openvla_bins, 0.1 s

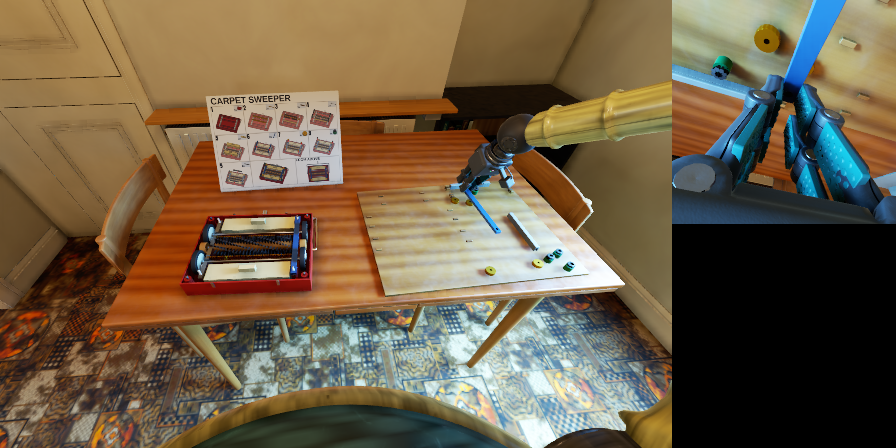R 396 -127 851, -7 32 94, -99 11 -11, 13. Base. Head -8 44. Camera 1372, 0 -71 -70

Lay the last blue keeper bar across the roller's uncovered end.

109 129 125 127 129 129 0 128 128 128 128 128
